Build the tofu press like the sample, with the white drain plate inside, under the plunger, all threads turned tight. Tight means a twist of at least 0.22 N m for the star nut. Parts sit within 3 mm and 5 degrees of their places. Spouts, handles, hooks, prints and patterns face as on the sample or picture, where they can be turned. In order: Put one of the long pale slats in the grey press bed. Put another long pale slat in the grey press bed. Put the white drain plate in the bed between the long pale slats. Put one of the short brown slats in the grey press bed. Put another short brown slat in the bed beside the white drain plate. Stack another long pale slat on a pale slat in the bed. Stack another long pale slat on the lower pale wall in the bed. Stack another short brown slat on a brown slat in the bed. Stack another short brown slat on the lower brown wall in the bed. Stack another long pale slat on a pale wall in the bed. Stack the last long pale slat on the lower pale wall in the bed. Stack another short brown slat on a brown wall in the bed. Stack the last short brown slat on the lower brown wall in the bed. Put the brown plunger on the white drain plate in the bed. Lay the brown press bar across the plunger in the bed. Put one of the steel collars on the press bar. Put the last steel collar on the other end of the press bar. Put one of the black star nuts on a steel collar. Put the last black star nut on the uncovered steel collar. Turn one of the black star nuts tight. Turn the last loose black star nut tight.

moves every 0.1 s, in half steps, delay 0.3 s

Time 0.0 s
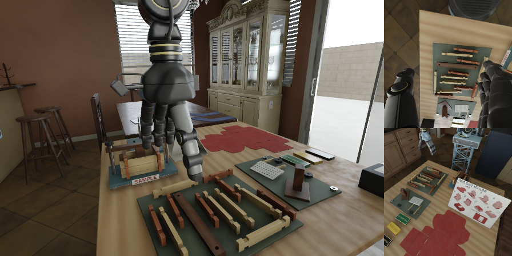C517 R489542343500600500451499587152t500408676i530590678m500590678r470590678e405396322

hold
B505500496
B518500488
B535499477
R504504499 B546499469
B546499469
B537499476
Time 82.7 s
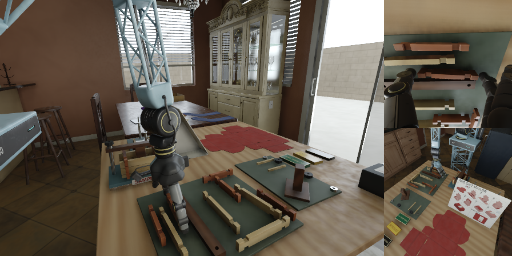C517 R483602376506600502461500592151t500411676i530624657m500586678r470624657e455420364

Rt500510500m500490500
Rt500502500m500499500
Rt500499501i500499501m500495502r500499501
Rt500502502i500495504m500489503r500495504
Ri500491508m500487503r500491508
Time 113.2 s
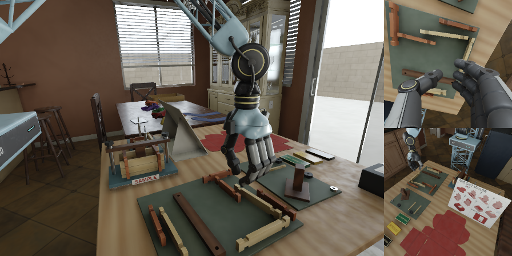C517 R537572363499600500558500419023t500476676i530522679m500522678r470522678e456423373

R510568484499512498500
R505548495499506498500
R500522498
R498508500
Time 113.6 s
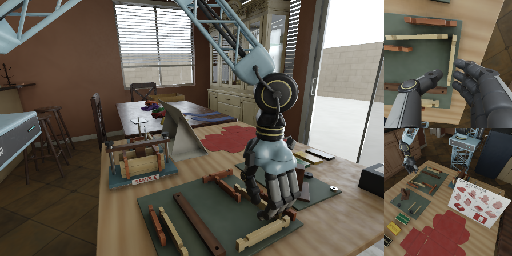C517 R544588353499600500547501412023t500476676i530522679m500522678r470522678e466436370

hold
hold
hold
R503514497500502500500
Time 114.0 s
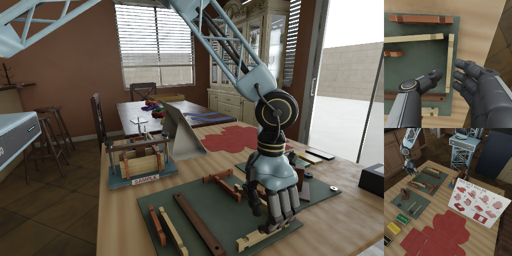C517 R544593353500600500545500411023t500476676i530522679m500522678r470522678e467438370

R505526495
R505536497500502500500
R502534499
R500530500
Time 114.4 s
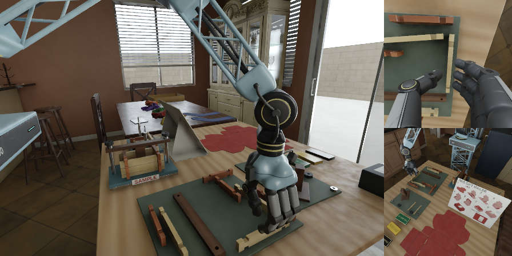C517 R544594352500600500545500411023t500476676i530522679m500522678r470522678e469440370

R502522500
R500512500
R500504500
hold
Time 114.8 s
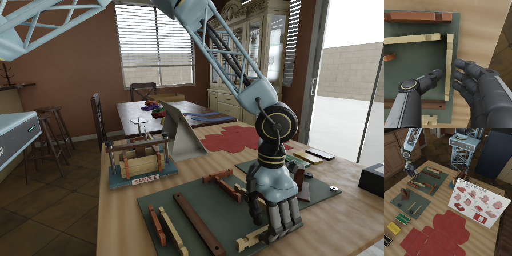C517 R545600352500600500544500410023t500476676i530522679m500522678r470522678e471443370

hold
Rt500504500i500495500m500496500r500496500
Rt500506500i500494500m500495500r500495500
Ri500494500m500495500r500495500
Rt500506500i500494500m500495500r500495500
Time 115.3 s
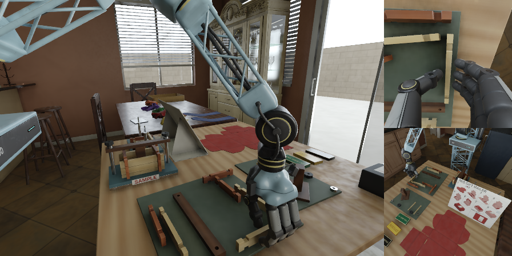C517 R545602352500600500544500410023t500476676i530522679m500522678r470522678e471444370

Rt500506500i500494500m500495500r500495500
Rt500506500i500494500m500495500r500495500
Rt500500499i500499500m500494500r500499500
Rt500504498i500497498m500498499r500498499
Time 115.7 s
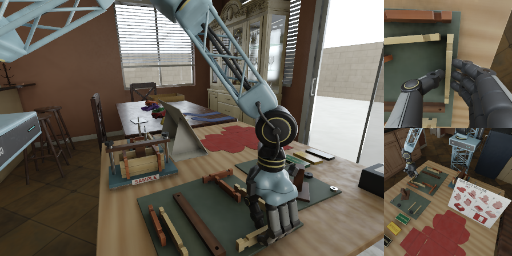C517 R545602352500600500544500410011t500482676i530515679m500516678r470516678e471444370

Rt500507497i500496498m500498498r500497498
Rt500510496i500495498m500497498r500496498
hold
hold
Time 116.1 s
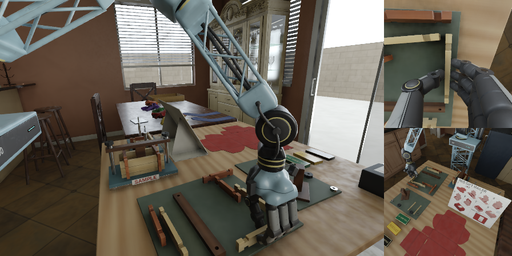C517 R545602352500600500544500410009t500482676i530513679m500514678r470515678e471444370

R500480500
R498456501r500495498
R492426508500498500500
R483410516500496500500
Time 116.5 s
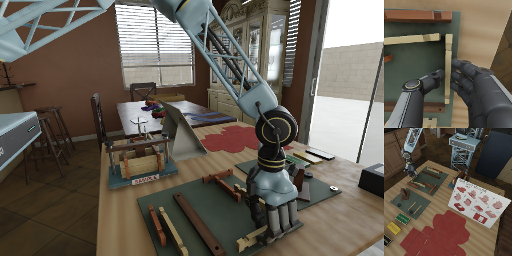C517 R545601352500600500544500410008t500483676i530513679m500514678r470515678e471444370

R469404531500488500500
R456406545500482500500
R442418560500478502500
R430432565500478502500
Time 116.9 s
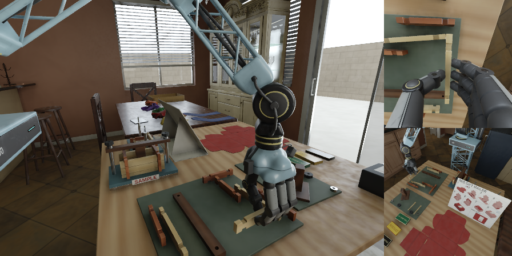C517 R542584355501600500548500412008t500483676i530514679m500514678r470515678e463431372

R422448571500478502500
R415458574500478502500
R413468575500478502500
R409476574500478502500
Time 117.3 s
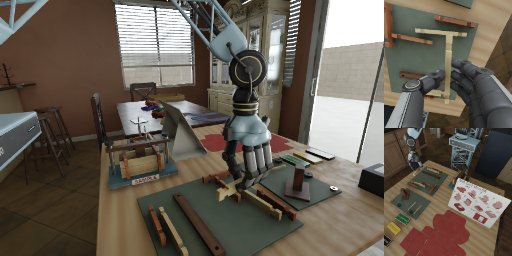C517 R528569368501600500561499421008t500483676i530514679m500514678r470515678e448416376

R407482574500478500500
R407488574500478500500
R406492571500478502500
R406494571500478502500
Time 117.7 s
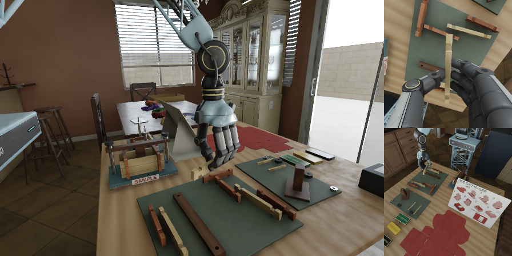C517 R510564383501600500572499431008t500483676i530514679m500514678r470515678e434406381

R406496571500478502500
R405496573500478502500
R407498574501478502500
R407496574502478500500
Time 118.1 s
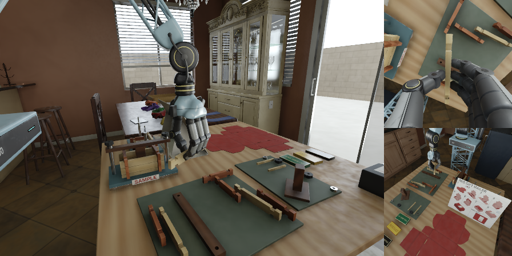C517 R491563398501600499582499443008t500483676i530514679m500514678r470515678e422400385

R407498574500478500500
R408496578500478500500
R410498580500480500500
R414496579500480500500
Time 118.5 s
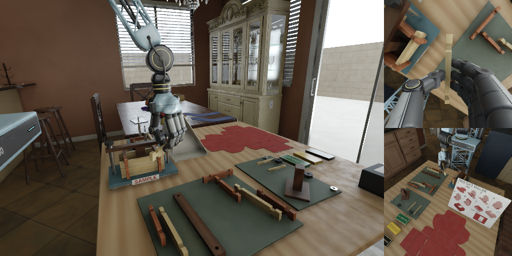C517 R472562413501600500590499457008t500483676i530514679m500514678r470515678e411396389

R415496582500478502500
R418496587501478502500
R422498590502478500500
R425498593500478500500
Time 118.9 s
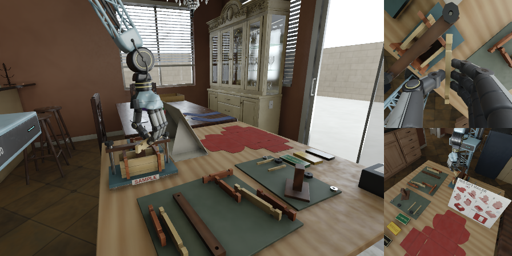C517 R454561430502600499596498471008t500483676i530514679m500514678r470515678e401394394

R431496596500478500500
R434496599500478500500
R440496600502478500500
R443498603502478500500
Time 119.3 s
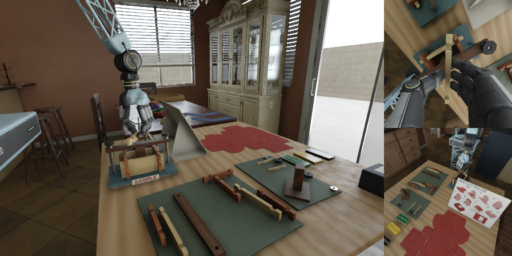C517 R438561448502600499599498486008t500483676i530514679m500514678r470515678e393395401

R450502607502478500500
R454504610500478500500
R458510609500478500500
R462518610502478500500
